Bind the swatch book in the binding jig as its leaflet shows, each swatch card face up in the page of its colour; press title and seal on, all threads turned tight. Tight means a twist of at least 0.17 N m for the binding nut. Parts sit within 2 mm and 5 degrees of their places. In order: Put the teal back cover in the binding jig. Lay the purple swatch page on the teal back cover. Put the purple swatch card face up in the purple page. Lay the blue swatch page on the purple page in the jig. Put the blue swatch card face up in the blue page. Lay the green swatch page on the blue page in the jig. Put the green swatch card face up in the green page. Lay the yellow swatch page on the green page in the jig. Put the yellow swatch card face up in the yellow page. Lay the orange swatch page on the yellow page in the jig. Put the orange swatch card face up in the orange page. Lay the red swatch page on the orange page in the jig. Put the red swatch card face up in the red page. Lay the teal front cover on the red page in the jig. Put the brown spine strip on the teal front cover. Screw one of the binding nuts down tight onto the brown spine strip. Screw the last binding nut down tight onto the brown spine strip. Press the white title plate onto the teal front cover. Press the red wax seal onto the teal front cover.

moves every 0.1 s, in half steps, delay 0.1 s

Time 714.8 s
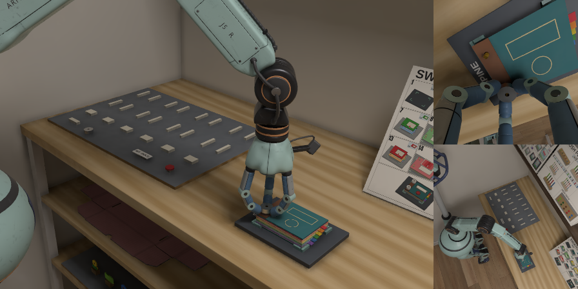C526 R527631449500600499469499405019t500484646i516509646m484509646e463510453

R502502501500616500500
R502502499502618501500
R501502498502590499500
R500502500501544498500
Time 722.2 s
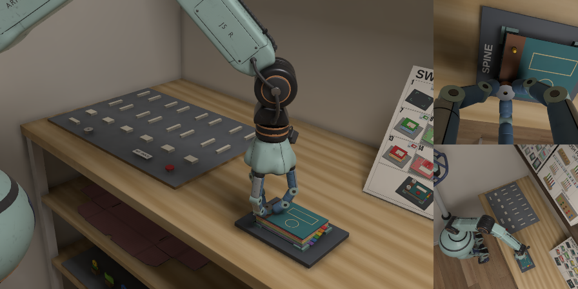C526 R527631448500600500534500406019t500482646i515509646m485508645e463510453

R499502502500616500500
R501504502501616498500i488492494m510491494
R501504502501616498500
R501502502500614500500
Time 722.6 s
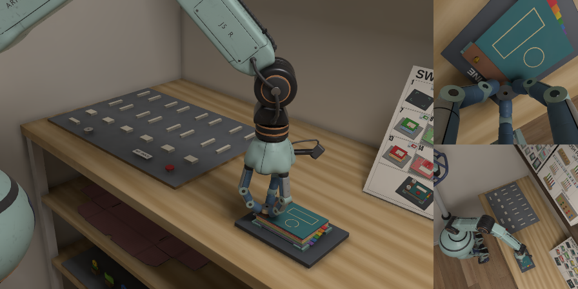C526 R527631448500600499449500414019t500483645i515509646m485508645e463510453

R501502502502616501500
R503504503501608498500
R502504501501566498500
hold
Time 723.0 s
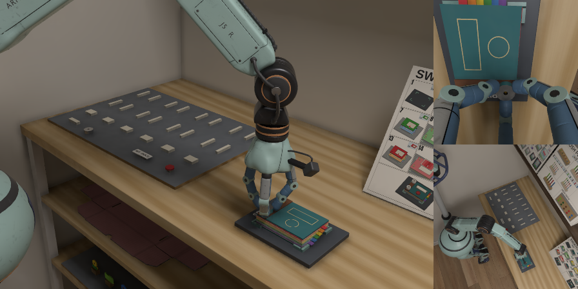C526 R527631449500600499403500477019t500483645i515509646m485508645e463510453

R502502501500504500500
hold
hold
R500500500500500500500
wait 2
